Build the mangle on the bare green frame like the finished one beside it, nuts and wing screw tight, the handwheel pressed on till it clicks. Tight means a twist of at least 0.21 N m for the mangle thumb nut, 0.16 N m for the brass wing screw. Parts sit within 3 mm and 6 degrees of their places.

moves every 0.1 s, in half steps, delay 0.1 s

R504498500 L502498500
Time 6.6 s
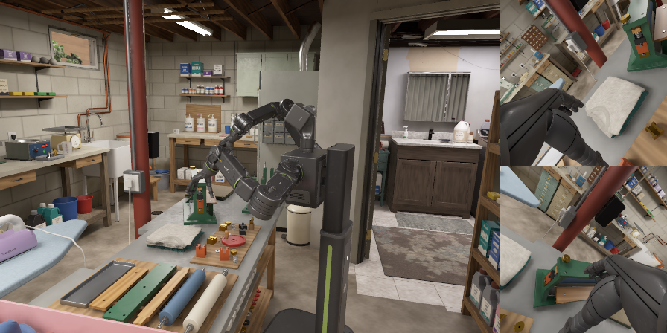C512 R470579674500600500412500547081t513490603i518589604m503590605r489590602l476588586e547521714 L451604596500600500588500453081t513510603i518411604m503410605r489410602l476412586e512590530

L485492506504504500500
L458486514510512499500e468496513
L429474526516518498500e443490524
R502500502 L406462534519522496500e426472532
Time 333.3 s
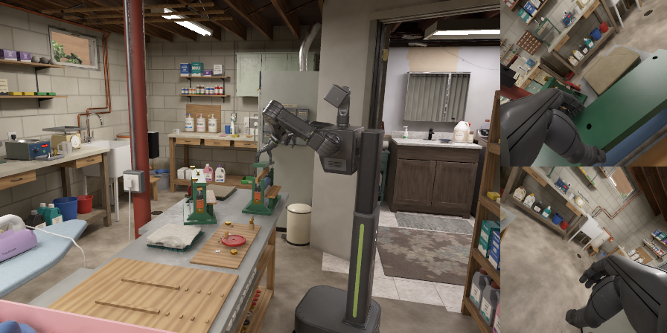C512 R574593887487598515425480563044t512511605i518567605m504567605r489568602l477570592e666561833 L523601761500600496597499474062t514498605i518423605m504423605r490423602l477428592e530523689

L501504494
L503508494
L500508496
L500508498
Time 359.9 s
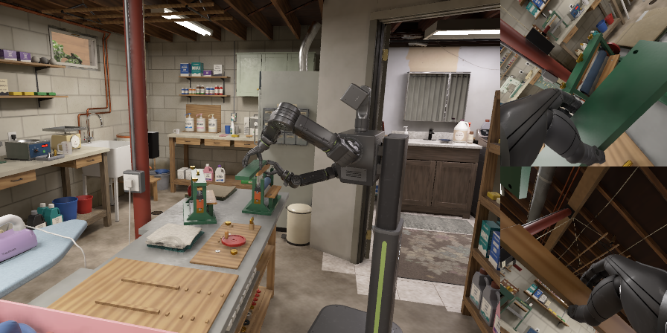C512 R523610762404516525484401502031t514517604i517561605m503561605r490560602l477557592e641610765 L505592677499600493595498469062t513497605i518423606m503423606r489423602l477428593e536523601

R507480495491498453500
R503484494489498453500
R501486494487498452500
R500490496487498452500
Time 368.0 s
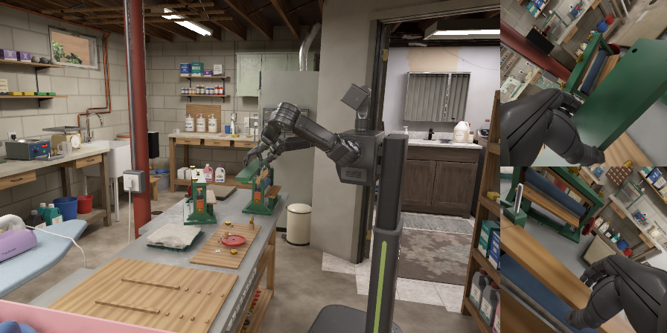C512 R522621762505600498403505522048t513509605i518569606m504569606r489569602l477571592e617567774 L505592677499600493595498469062t513497605i517423606m503423606r489423603l477428593e536523600

R504478498t500501500
R504464498
R506454501500502500500
R520452518498510504500
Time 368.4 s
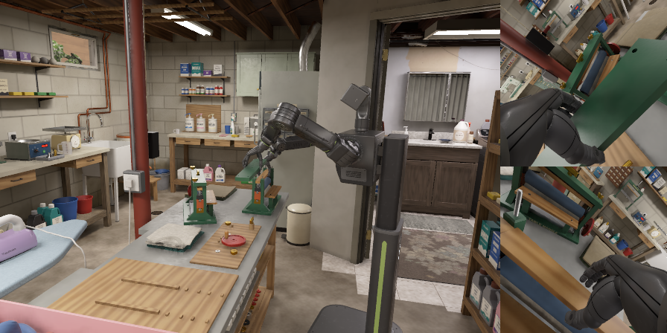C512 R522618762505600498403505523047t513509605i518569606m504569606r489569602l477571592e617566774 L505592677499600493595498469062t513497605i517423606m503423606r489423603l477428593e536523600

R538456542495518508500
R559456569493528513500
R577456589490534515500
R589456602488540517500e605488536
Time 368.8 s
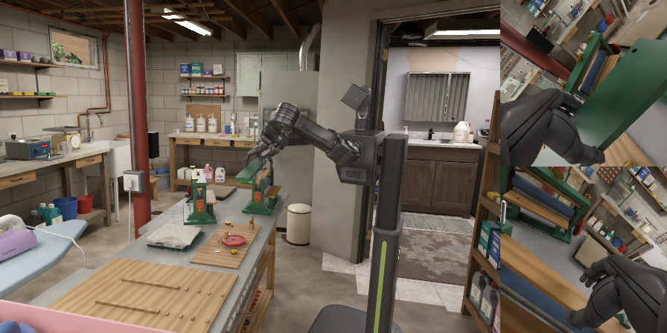C512 R527611767501600496405502530047t513510605i518569606m504569606r489569602l477571592e623564777 L505592677499600493595498469062t513497605i517423606m503423606r489423603l477428593e536523600

R595458607488542519500
R597462609486544519500
R597464611486546519500
R597466611488546519500
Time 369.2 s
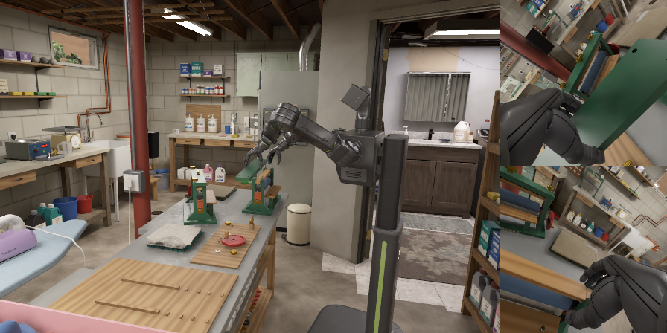C512 R540604784489599490414496551047t513510605i518569606m504569606r489569602l477571592e642563782 L505592677499600493595498469062t513497605i517423606m503423606r489423603l477428593e536524600

R597468611488546519500
R599470611488546519500
R599470611488546519500e583494495
R599470611488546519500e575492492
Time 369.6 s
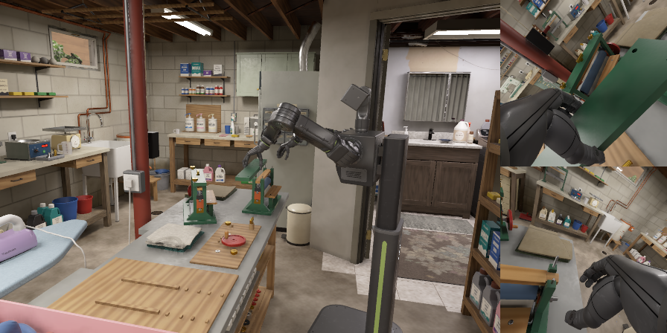C512 R555599802476596487431492572047t513510605i518569606m504569606r489569602l477571592e658563783 L505592677499600493595498469062t513497605i517423606m503423606r489423603l477428593e536524600

R597468609488546519500e568492489
R591470604488542519500e555494490
R582472593490540517500
R570476578493532513500
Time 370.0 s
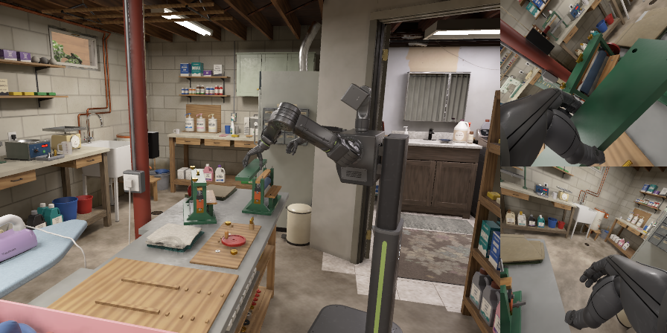C512 R570594820463592488452492587047t513510605i518569606m504569606r489569602l477571592e670562781 L505592677499600492595498469062t513497605i517423606m503423606r489423603l477428593e536523601

R554480560495526511500
R534486536497516508500
hold
Lt503456489i501526498r499505500
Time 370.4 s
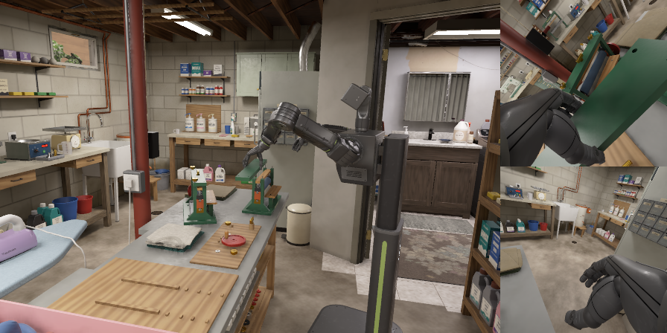C512 R579591832455589491467493594047t513510605i518569606m504569606r489569602l477571592e675561780 L505592677499600492595498469062t513497605i517423606m503423606r489423603l477428593e536523601

R504496498500502500500
hold
hold
B502497500
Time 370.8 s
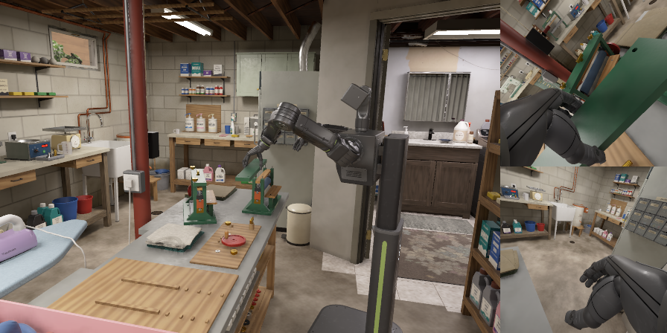C512 R580591833454588491469493595047t513510605i518569606m504569606r489569602l477571592e676561780 L505592677499600492595498469062t514497605i519423606m504423606r489423603l477428593e536523601

B508490501
B517480501
B526469502
B533461502
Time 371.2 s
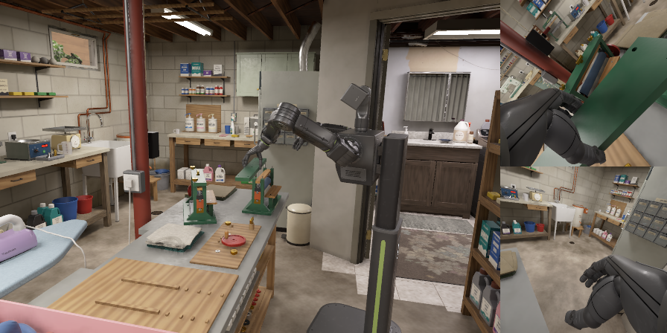C512 R579590836454588492469492595047t513510605i518569606m504569606r489569602l477571592e674561786 L504591681499600493595499469062t514497605i519423606m504423606r489423603l477428593e535523606

B537456503
B539454503
B538454503
Li499526498r501506500 B535458502
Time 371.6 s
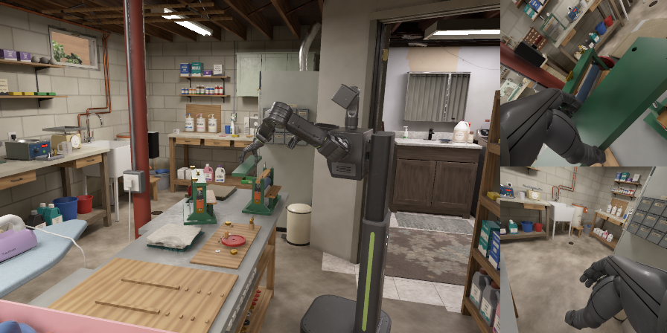C512 R572592862454588491468493594047t513510605i518569606m504569606r489569602l477571592e669561810 L499592706500600492595498470062t514497605i519423606m504423606r489423603l477428593e531523629

R503494492 B531464502
B524471502
B516481501
B507492500
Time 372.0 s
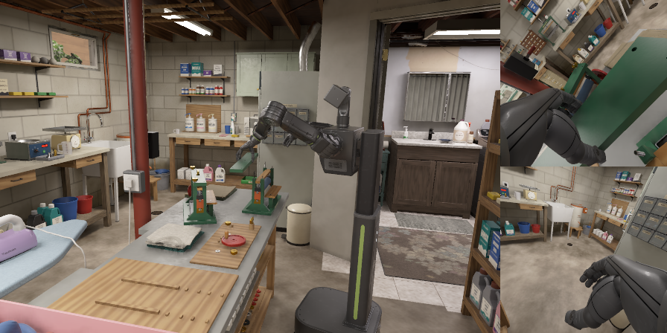C512 R568591883454588490467493594047t513510605i518569606m504569606r489569602l477571592e664561831 L495592726499600492596498470062t514497605i519423606m504423606r489423603l477428593e528523649

hold
hold
hold
hold
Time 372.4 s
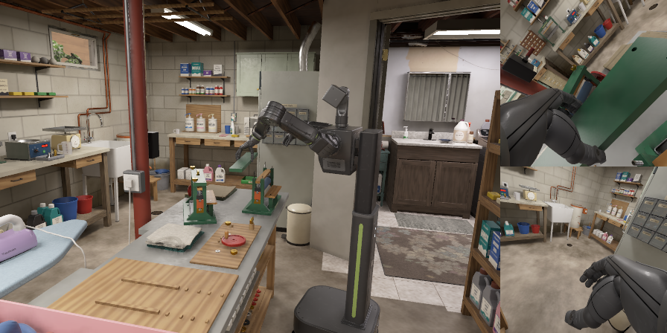C512 R567590884454588491467493594047t513510605i518569606m504569606r489569602l477571592e664561833 L495591727499600493596498470062t514497605i519423606m504423606r489423603l477428593e527523651

hold
hold
Lt501456489r501506500
hold
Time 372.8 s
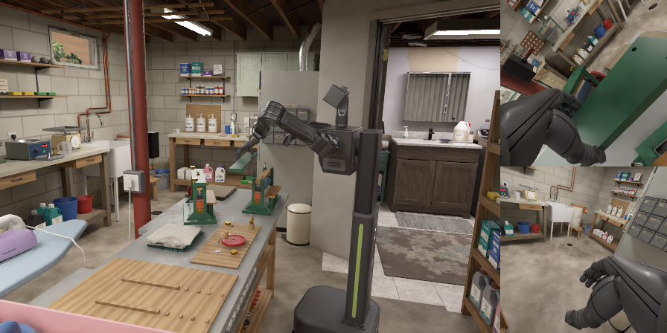C512 R567591885454588491467493594047t513510605i518569606m504569606r489569602l477571592e664561833 L495592728500600492595498470062t514497605i519423606m504423606r489423603l477428593e527523652

hold
hold
hold
hold
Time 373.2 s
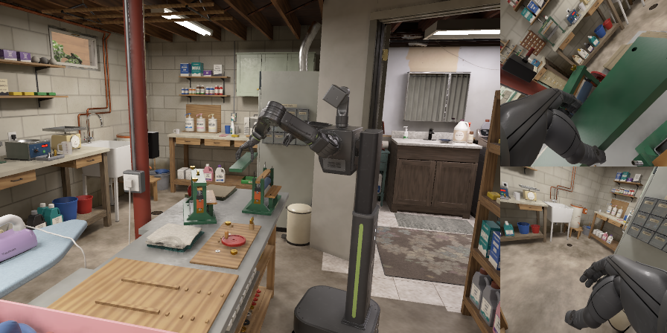C512 R567591884454588491467493594047t513510605i518569606m504569606r489569602l477571592e664561833 L495592728499600493596498470062t514497605i519423606m504423606r490423603l477428593e527523652

hold
L522492522498500500500
L543490551494500499500
L565490584492498499500
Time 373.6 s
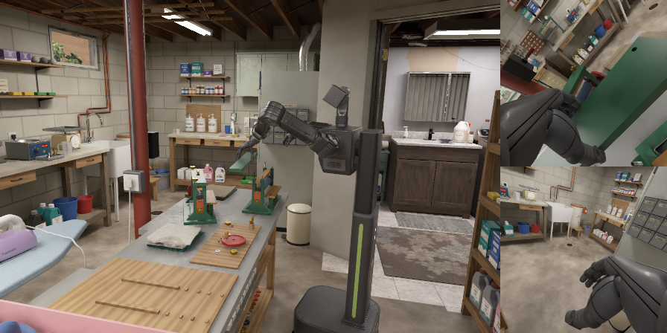C512 R567591884454588491467493594047t513510605i518569606m504569606r489569602l477571592e664561833 L495592728500600492596498470062t514497605i519423606m504423606r490423603l477428593e527523652

L581494605490498501500e510474630
L594504617490498501500e518478647
L599514621492500503500e531482656
L594528613496500504500e538492651
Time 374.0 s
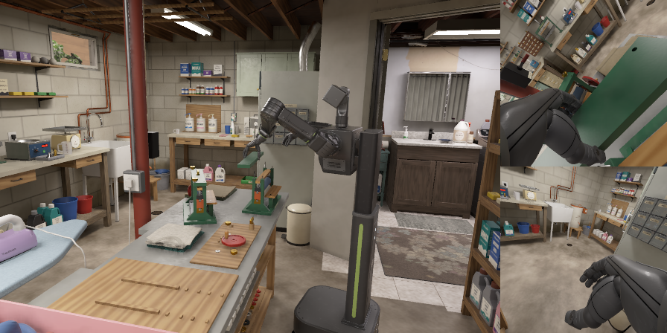C512 R567591885454588491467493594047t513510605i518569606m504569606r489569602l477571592e664561833 L506591744500599487596497472062t514497605i519423606m504423606r490423603l477428593e528519671

L584540602498500504500e543500639
L568546580e534512612
L552542558502500502500e525520585
L531528533e513518550
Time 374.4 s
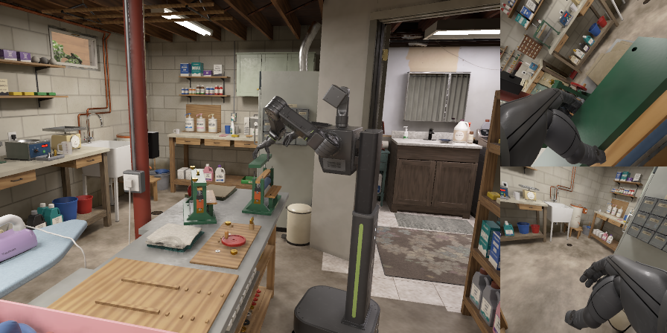C512 R567591885454588491467493594047t513510605i518569606m504569606r489569602l477571592e664561833 L520598761498599484596498472062t514497605i519423606m504423606r490423603l477428593e534518693

Le507512527
L506502503
hold
hold
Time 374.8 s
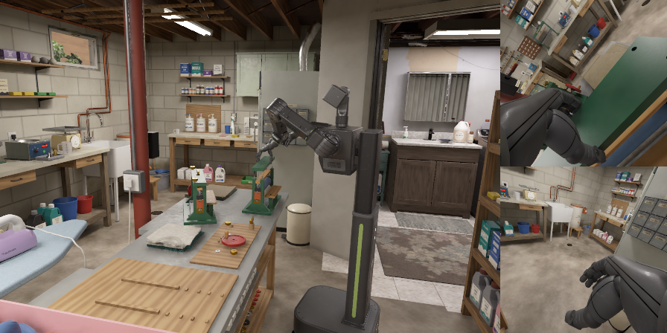C512 R567591885454588491467493594047t513510605i518569606m504569606r489569602l477571592e664561833 L524602766497599486596498472062t514497605i519423606m504423606r490423603l477428593e536520699

hold
L502498498498500504500t500456489i498527497
L502502498497500506500
L502506498
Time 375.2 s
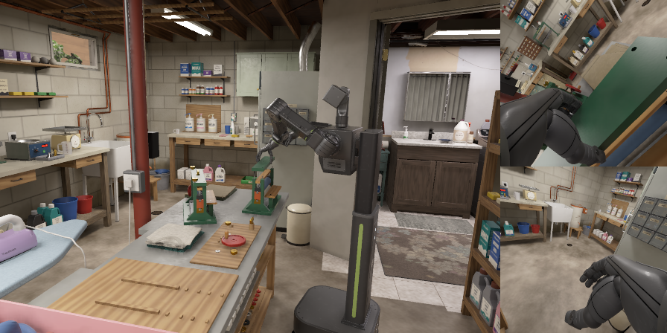C512 R567591885454588491467493594047t513510605i518569606m504569606r489569602l477571592e664561833 L524602766497599485596499472062t514497605i518423606m504423606r490423603l477428593e536521700

L502508496498498504500
L502510496
L502510496
L502510498
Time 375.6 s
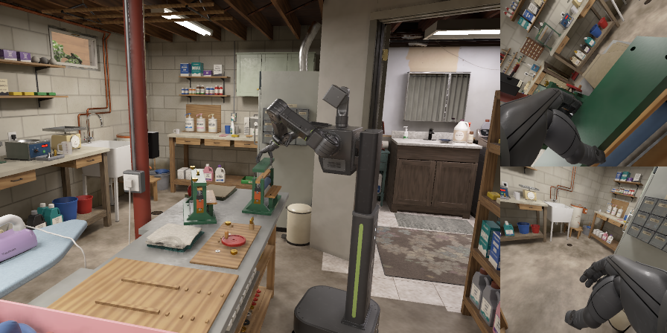C512 R567591885454588491467493594047t513510605i518569606m504569606r489569602l477571592e664561833 L524604766495599484596501473062t513497605i517423606m503423606r489423603l477428593e536521702

L502508498
L502504496
L500500496
hold
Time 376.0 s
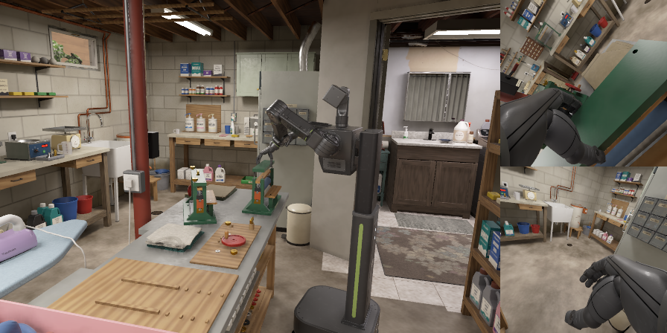C512 R567591885454588491467493594047t513510605i518569606m504569606r489569602l477571592e664561833 L524606766495599484596501473062t513497605i517423606m503423606r489423603l477428593e536523703

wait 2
L502504496
L502512496
L502520496
L500522496
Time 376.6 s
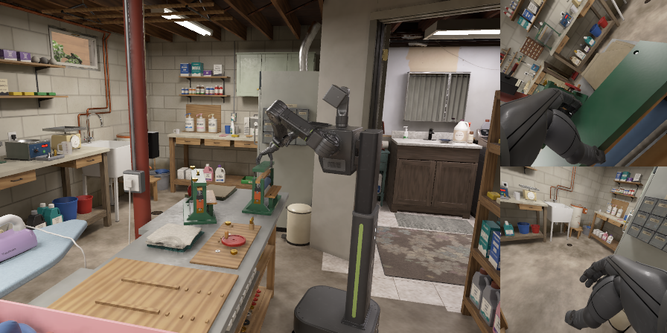C512 R567591885454588491467493594047t513510605i518569606m504569606r489569602l477571592e664561833 L524607766495599484596501473062t513497605i517423606m503423606r490423603l477428593e536523703

L500526496
L501528494
L501534494e498518514
L501536494t503454488i500524498m500515498r500504500e497520514
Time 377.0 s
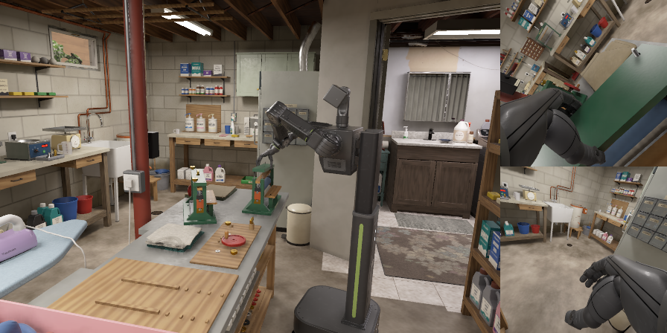C512 R568591884454588491467493594047t513510605i518569606m504569606r489569602l477571592e664561833 L524610767493599484596502473062t513497605i517423605m503423605r490423603l477427592e536525704

L499536494e497518512
hold
hold
L501524494
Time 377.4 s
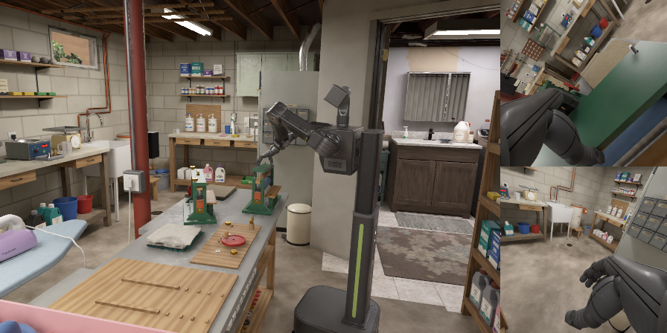C512 R567591884454588491467493594047t513510605i518569606m504569606r489569602l477571592e663561833 L524611767493598484596503472062t512498604i517423605m503423605r490423603l477424591e536526705

hold
L501522494500500498500
L501518494r500505500l500503501
L500512496500500498500
L500506496500500496500
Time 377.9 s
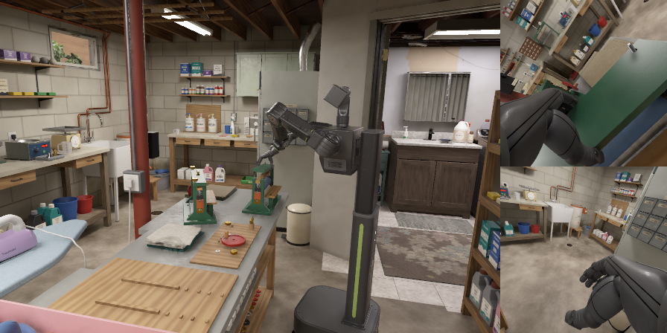C512 R567591884454588491467493594047t513510605i518569606m504569606r489569602l477571592e663561833 L524612767494598484596501472060t512497604i517424605m503425605r489423602l476422591e536526705

L500502496
L500496496500500496500
L500492498
L500490498500498496500
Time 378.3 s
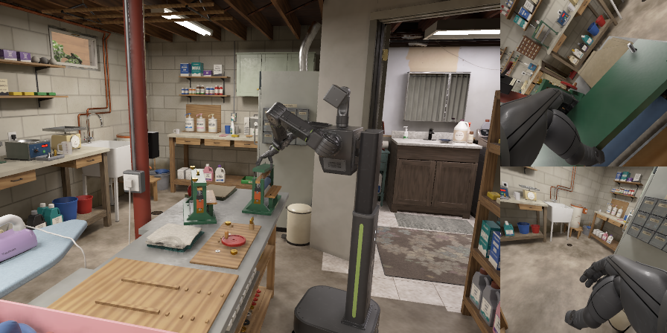C512 R567591884454588491467493594047t513510605i518569606m504569606r489569602l477571592e663561833 L524612766496599483596499472060t513497604i517424605m503425605r489423602l477422591e535526705

L500490498500498496500
L500492498500500496500
L500492498
L500492498500500496500
